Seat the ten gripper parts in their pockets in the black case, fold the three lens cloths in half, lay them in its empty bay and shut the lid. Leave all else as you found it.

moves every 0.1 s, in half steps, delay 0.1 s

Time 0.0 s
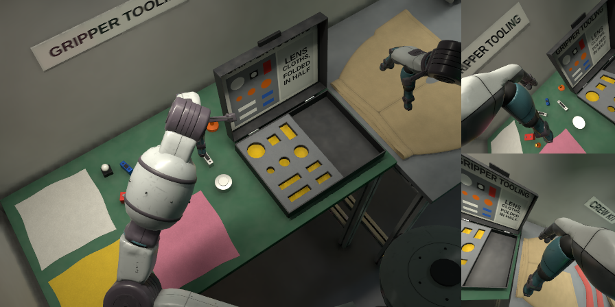C561 R605791460500600500472500596119t521486652i530630654m506630655e714786413 L466788425500600500527500404119t521514652i530370654m506370654e432801316

hold
E505510
E516534
E528562
E536578
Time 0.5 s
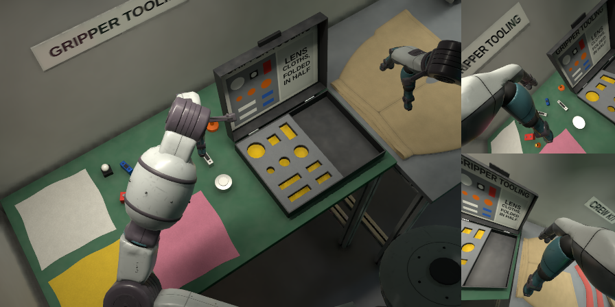C561 R605791461500600500472500596119t521486652i530630654m506630655e714786413 L466788425500600500527500404119t521514652i530370654m506370654e432801316

E533572
hold
hold
hold
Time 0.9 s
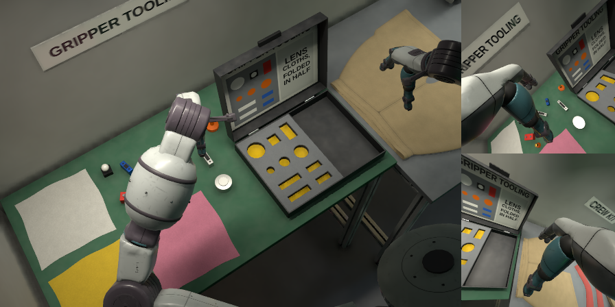C561 R605791461500600500472500596119t521486652i530630654m506630655e714786413 L466788425500600500527500404119t521514652i530370654m506370654e432801316

hold
hold
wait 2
L506522500500504500500t500498501i500502501m500502500
L511546499500508500500t500495501i500506501m500506500
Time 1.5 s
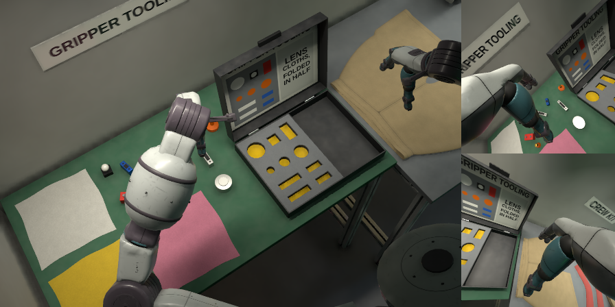C561 R605791461500600500472500596119t521486652i530630654m506630655e714786413 L466789425500600500526500404119t522513652i530371654m506370654e432801315

L515568497500512500500t500492501i500509501m500509500
L518580497500514500500t500490501i500509500m500511500
L521588497500516500500t500489500i500509500m500511500
L521588497501516498500t500489500i500510500m500511500e493528465
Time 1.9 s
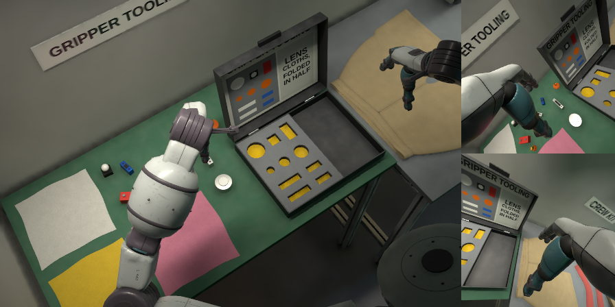C561 R605791461500600500472500596119t521486652i530630654m506630655e714786413 L469803425499600500518500402102t522503653i530382655m506381654e430808309

L521586497500514497500t500490500i500510500m500510500e493522462
L521586497498514499500i500505500m500503500
L521588497500516500500t500499500i500499500
L521590497501516498500t500498500i500501500m500502500
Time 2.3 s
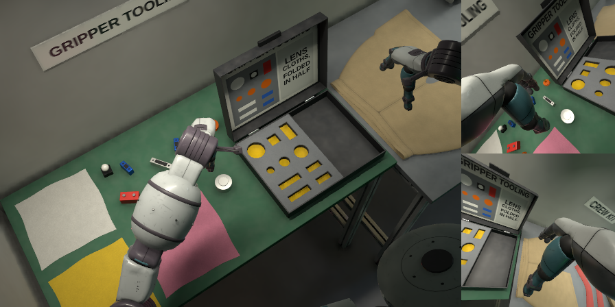C561 R605791460500600500472500596119t521486652i530630654m506630655e714786413 L474824424499600500506500400082t522493653i530391655m506390654e429814303

L521588497501516498500t500494500i500505500
L521586497501516498500t500484500i500512500m500506500
L521588497500516500500t499500500i500501500m500501500
L518584497498514499500i500497500e498516480
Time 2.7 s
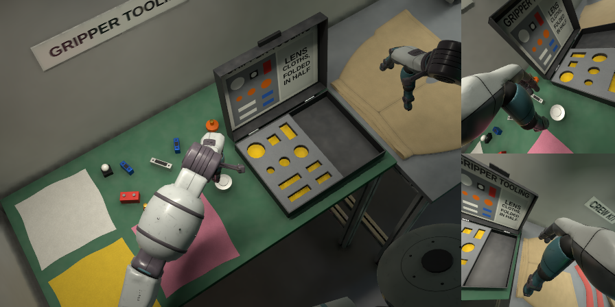C561 R605791460500600500472500596119t521486652i530630654m506630655e714786413 L479842424499600500495500400066t522483654i530399655m506394654e429819298

L517568499500512497500
L511548499501508498500t500504500
L506524500
L501508498
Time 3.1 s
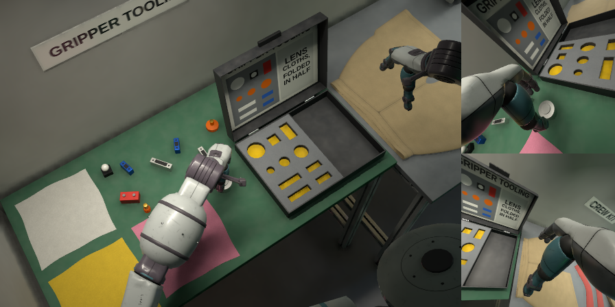C561 R605791461500600500472500596119t521486652i530630654m506630655e714786413 L481853423500600500488500401077t521491653i530393655m506393654e429821296

hold
L500500500
L500502500
L500514500
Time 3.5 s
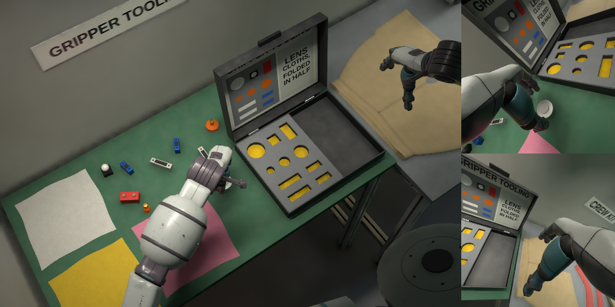C561 R605791461500600500472500596119t521486652i530630654m506630655e714786413 L481853423500600501488501401078t521491654i530393655m506393654e429821296

L500528500
L499542502
L499548502
L500544500
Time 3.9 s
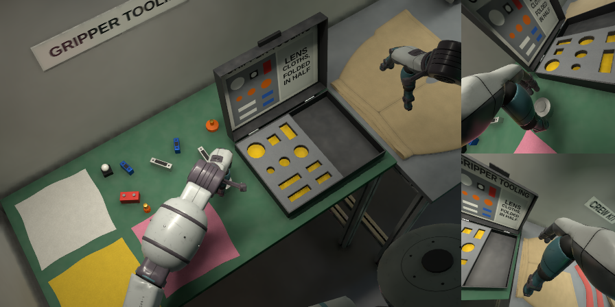C561 R605791461500600500472500596119t521486652i530630654m506630655e714786413 L481861423500600500488500401078t521491654i530393655m506393654e429823295

L500530500
hold
L500504500
hold
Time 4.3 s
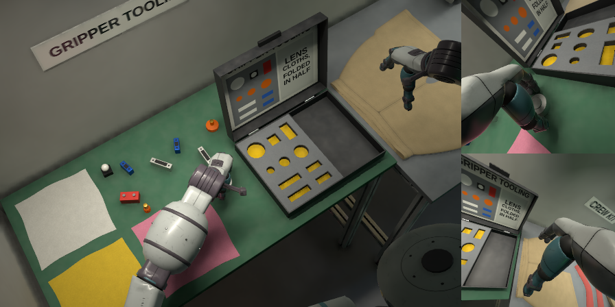C561 R605791461500600500472500596119t521486652i530630654m506630655e714786413 L481865424500600501488501401078t521491654i530393655m506393654e429824294

hold
Lt500498500i500503500m500503500
Lt500494500i500506500m500507500
Lt500491500i500509500m500510500
Lt500490500i500510500m500511500
Lt500490500i500511500m500511500
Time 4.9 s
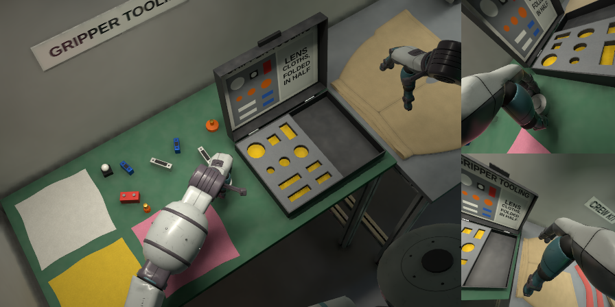C561 R605791461500600500472500596119t521486652i530630654m506630655e714786413 L481865424500600501488501401060t521483654i530402655m506403655e429824294

Lt500491500i500505500m500505500
Lt500492500i500505500m500505500
Lt500499499m500501499
Lt501493499i500508499m500504499
Lt501486497i500511497m500506498
Lt501484497i500511497
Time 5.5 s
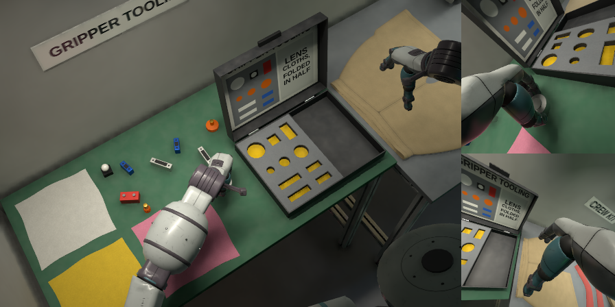C561 R605791461500600500472500596119t521486652i530630654m506630655e714786413 L481865424500600501488501401048t521478653i530410654m506409654e429824294

Lt501481497i500513498m500507499
Lm500507499
Lt501482497
hold
L498490499
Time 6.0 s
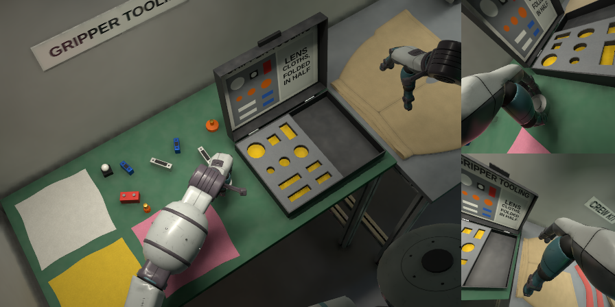C561 R605791461500600500472500596119t521486652i530630654m506630655e714786413 L481865424500600501488501401048t521478653i530410655m506409655e429824294

L498472499
L502454501
L505444504e500482513
L514444512
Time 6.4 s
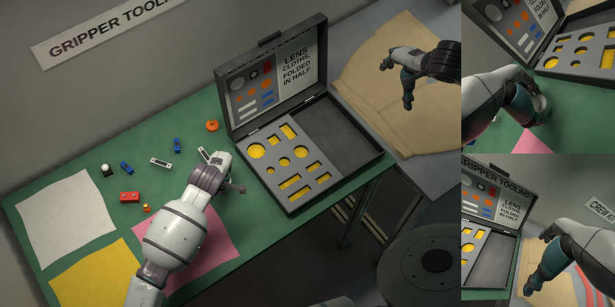C561 R605791461500600500472500596119t521486652i530630654m506630655e714786412 L482857424500600501488501401048t521478653i530410655m506409655e429822295

L529448527
L545460540
L549472547
L551484548
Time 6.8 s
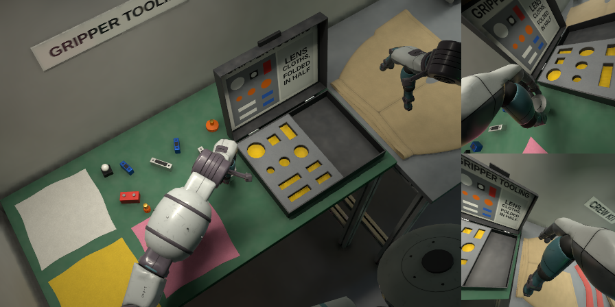C561 R605791461500600500472500596119t521486652i530630654m506630655e714786412 L489849431500600500488501401048t521478653i530410655m506410655e430822307

L551494548
L551500548e519502571
L551500548
L548502548
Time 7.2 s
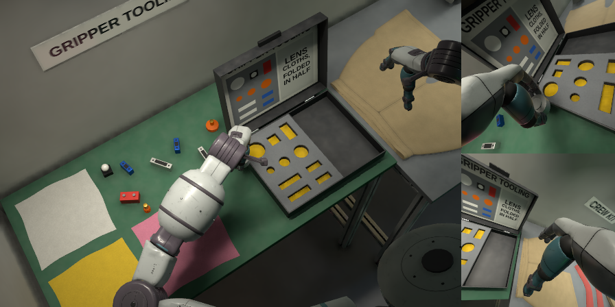C561 R605791461500600500472500596119t521486652i530630654m506630655e714786413 L500848441500600500489500401048t521478653i530410655m506410655e434823322

L545512546
L535518540
L524522528
L513516516
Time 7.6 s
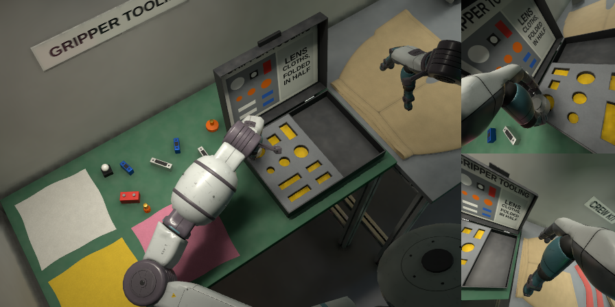C561 R605791461500600500472500596119t521486652i530630654m506630655e714786413 L507851449500600500488500401048t521478653i530410655m506410655e438826333

L506508505
hold
hold
hold
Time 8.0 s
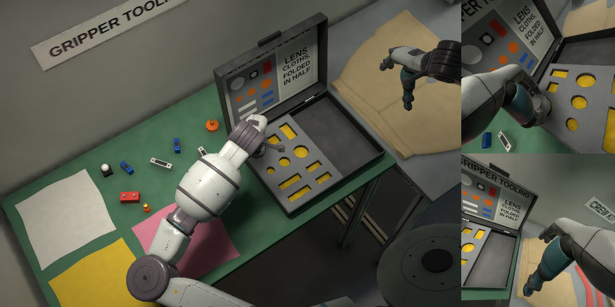C561 R605791460500600500472500596119t521486652i530630654m506630655e714786413 L508853450500600500489500401048t521478653i530410655m506410655e439827333

L500500503
L500504506497500500500
L499508507494500498500
L499508507494500498500
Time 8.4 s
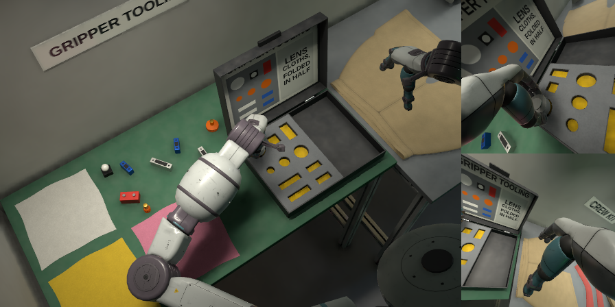C561 R605791461500600500472500596119t521486652i530630654m506630655e714786413 L508854451501600498488498401048t521478653i530410655m506410655e439827335

L499510504496500499500
L500510500
L500510500
L500510500e498498496
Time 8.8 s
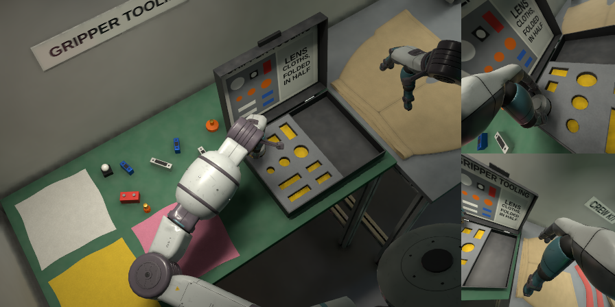C561 R605791461500600500472500596119t521486652i530630654m506630655e714786413 L508856451501600497488497401048t521478653i530410655m506409655e440828335

L500510500
L500508500
hold
L500498500
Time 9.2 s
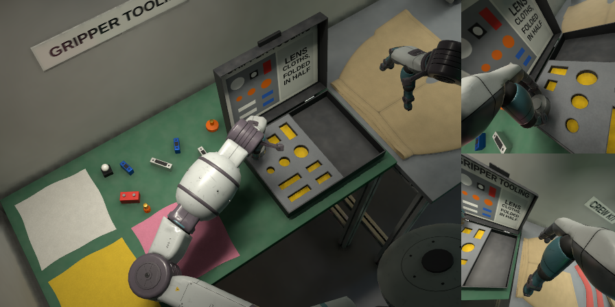C561 R605791461500600500472500596119t521486652i530630654m506630655e714786412 L508857451501600497488497401048t521478653i530410655m506410655e440828335

hold
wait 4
L500500500t502485498i499510498m501506499
Lt501494499i500504499m500502499
Lt500501500i500499500m500499500
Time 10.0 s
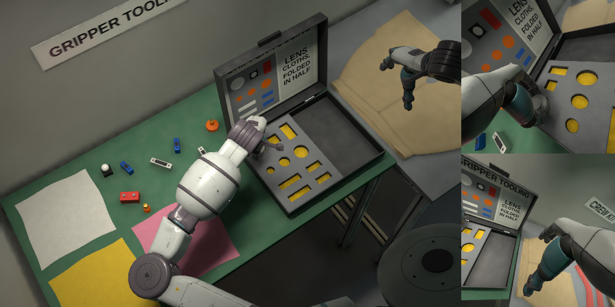C561 R605791461500600500472500596119t521486652i530630654m506630655e714786412 L508857452501600497488497401048t522478653i530410655m506410655e440828335

hold
Li500499500m500499500
Lt500501500i500499500m500499500
Lt500503500i500497500m500497500
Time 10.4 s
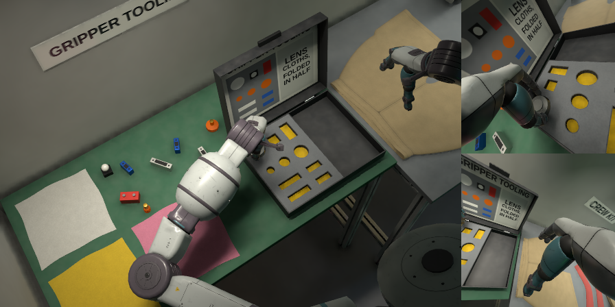C561 R605791461500600500472500596119t521486652i530630654m506630655e714786412 L508857451501600497488497401053t521481653i530408655m506407655e440828335

Lt500506500i500493500m500493500
Lt500506500i500491500m500492500
Lt500503500
Lt500500499
Lt500499500
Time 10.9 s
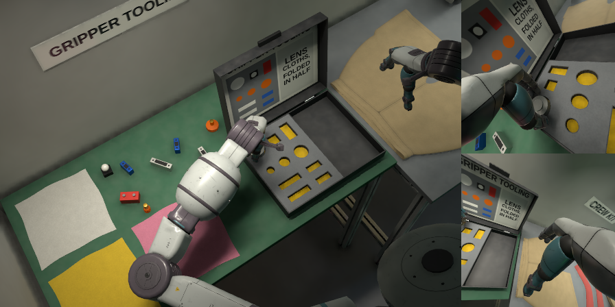C561 R605791461500600500472500596119t521486652i530630654m506630655e714786412 L508857451501600497488497401065t521485653i530399655m506400655e440827335

Li499500500
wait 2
L500476500t500497500i500503500m500503500
L497452497t500498500i500501500m500501500
L482446487502498501500t500492499i500505499m500503499
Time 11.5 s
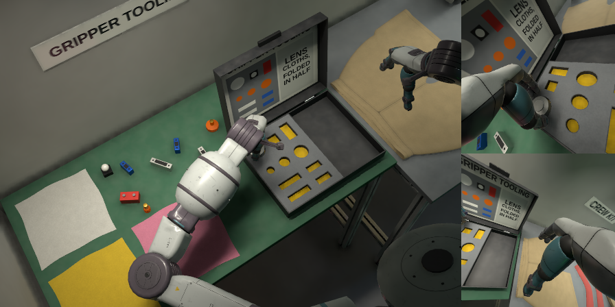C561 R605791461500600500472500596119t521486652i530630654m506630655e714786412 L508853451501600497488497401061t521483653i530401655m506401655e440826335

L461460472503496503500t501486499i500509499m500505499
L435472459504494501500t500499500i500502500m500502500
L416484450504494501500e469486419
L410494455e470486415
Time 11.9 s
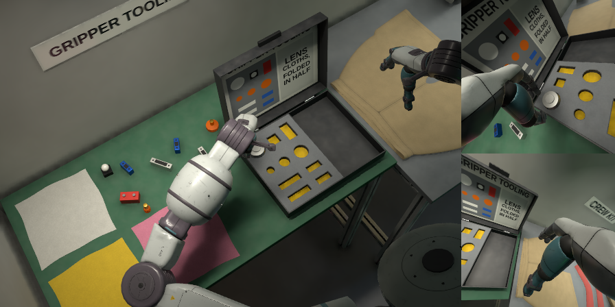C561 R605791461500600500472500596119t521486652i530630654m506630655e714786412 L496846444500600500492500400053t522478653i530405655m506404654e435823324

L412498462500498500500
L415500467500496500500
L414502469
L412502468500496500500
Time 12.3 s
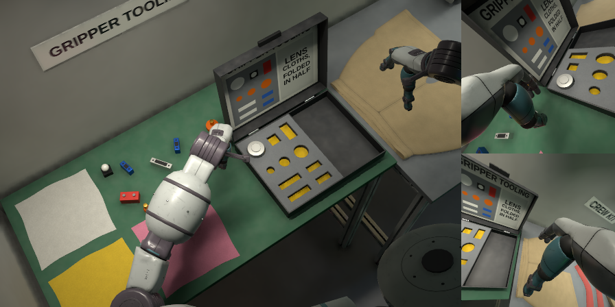C561 R605791461500600500472500596119t521486652i530630654m506630655e714786412 L475846436500600500494500400056t521480653i530404655m506404654e431822309

L411500466
L411500466498496499500e491486440
L411500469
L412500471499498502500
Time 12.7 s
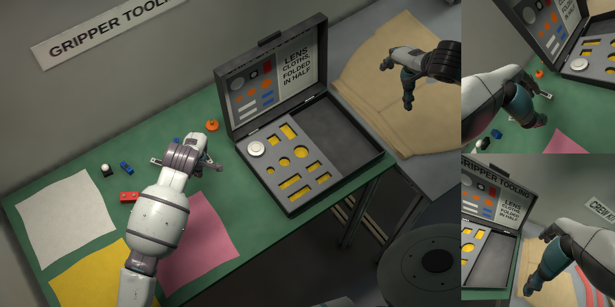C561 R605791460500600500472500596119t521486652i530630654m506630655e714786412 L459846430501600500497500400056t521480653i530404655m506404654e429819296

L411502469499496502500
L411500469500496500500
L411500469500496500500
L412500471
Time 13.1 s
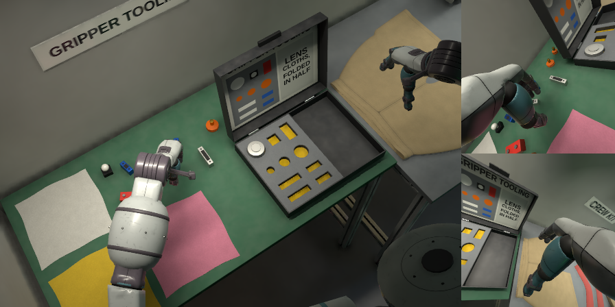C561 R605791460500600500472500596119t521486652i530630654m506630655e714786412 L438846422500600500499500400056t521480653i530404655m506404654e428818287

L412502471500496500500
L415504470e500488469
L416510469500496500500e500488472
L418520470e501492467
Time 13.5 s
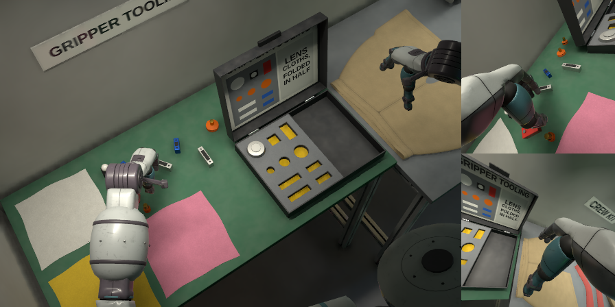C561 R605791461500600500472500596119t521486652i530630654m506630655e714786412 L422847417501600500501500400056t521480653i530404655m506404654e428816280

L421530470500496503500
L437528476
L456520484500498500500
L478510492500498500500
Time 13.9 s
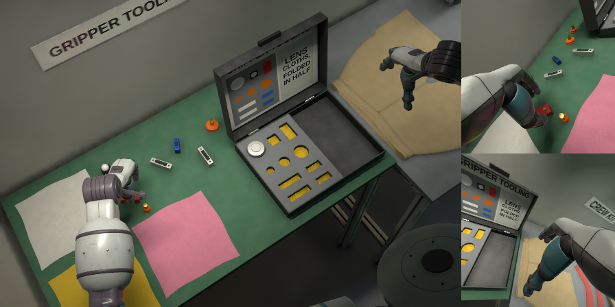C561 R605791460500600500472500596119t521486652i530630654m506630655e714786412 L409853412500600500503500400056t521480653i530404655m506404654e428816276

hold
L500500500
hold
L500502500
L499512502
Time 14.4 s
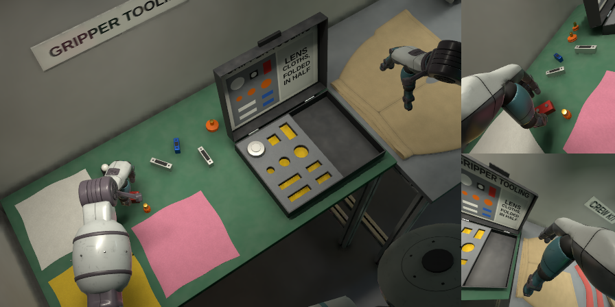C561 R605791461500600500472500596119t521486652i530630654m506630655e714786412 L408853412500600500503500400056t521480653i530404655m506404654e429816276

L499526502
L496540502
L494546500
L494540500
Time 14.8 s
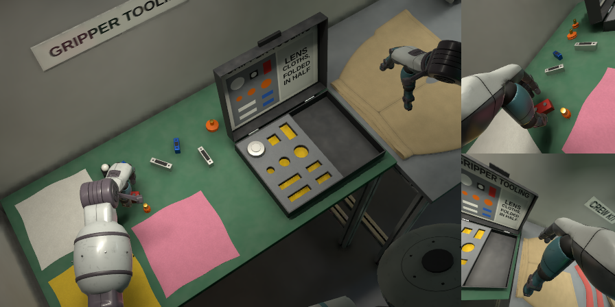C561 R605791461500600500472500596119t521486652i530630654m506630655e714786412 L407860412500600500503500400056t521480653i530404655m506404654e429817275

L497528500
L500514500
hold
hold
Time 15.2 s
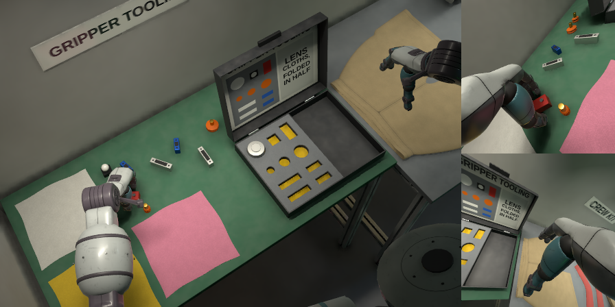C561 R605791461500600500472500596119t521486652i530630654m506630655e714786412 L407864412500600500503500400056t521480653i530404655m506404654e429818275

Lt500499500i500502500m500502500
Lt500496500i500506500m500505500
Lt500492500i500509500m500508500
Lt500489500i500510500m500510500
Lt500489500i500511500m500511500
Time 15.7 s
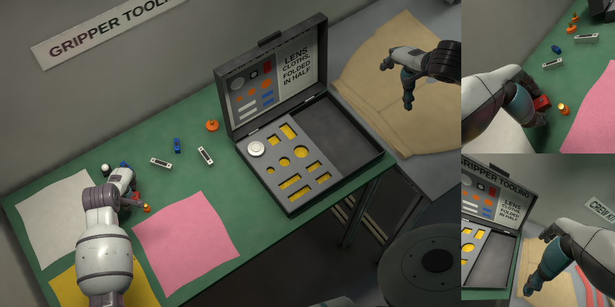C561 R605791461500600500472500596119t521486652i530630654m506630655e714786412 L407864412500600500503500400041t521473653i530413655m506412655e429818275

Lt500490500i500511500m500511500
Lt500490500i500506500m500510500
Lt500501500i500502500m500501500
Lt500496499i500504499m500501499
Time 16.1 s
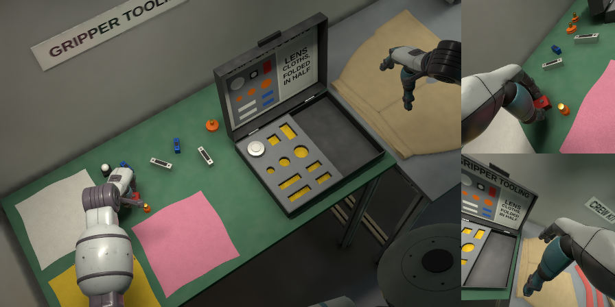C561 R605791461500600500472500596119t521486652i530630654m506630655e714786412 L407864412500600500503500400026t521467654i530420655m506420656e429818275

Lt501491497i500508498m500502498
Lt501486496i500510497m500504498
hold
Lt501485497i500511497m500506498
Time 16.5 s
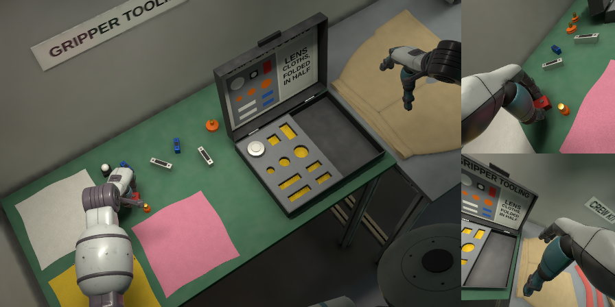C561 R605791461500600500472500596119t521486652i530630654m506630655e714786412 L407864412500600500503500400025t521466653i530421655m506420654e429818275

hold
hold
L500474500
L502450501500502500500
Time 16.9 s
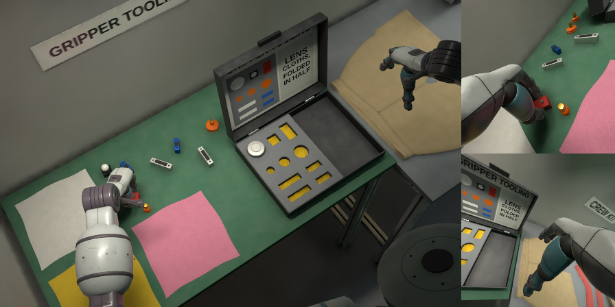C561 R605791461500600500472500596119t521486652i530630654m506630655e714786412 L407864412500600500503500400025t521466653i530421655m505420654e429818275

L509434502500504500500
L521436502500508500500
L550444508500514500500
L578454516500516500500
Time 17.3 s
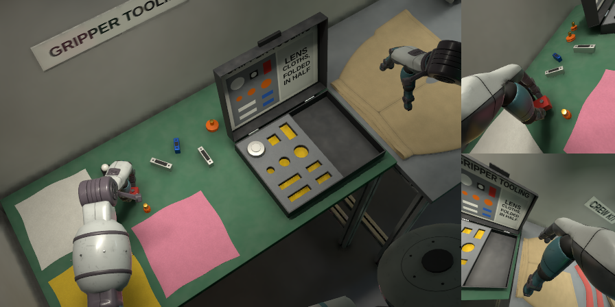C561 R605791461500600500472500596119t521486652i530630654m506630655e714786412 L410851412500600501499501400025t521466653i530421655m505420654e428817277

L594470522498518499500
L597482524498518499500e498496527
L593492526500520500500
L589494525500522500500
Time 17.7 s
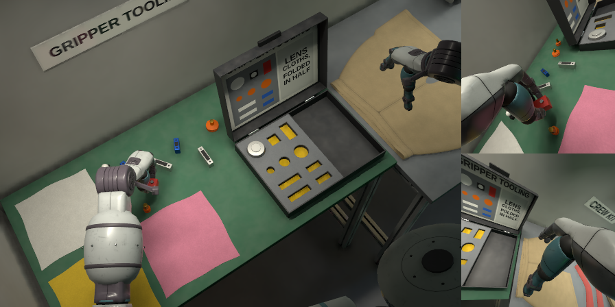C561 R605791461500600500472500596119t521486652i530630654m506630655e714786413 L429845417500600500486500401025t521466653i530421655m505420654e428816282

L587496527498522499500
L586498528498522499500
L588498529501522498500
L588498529501522498500
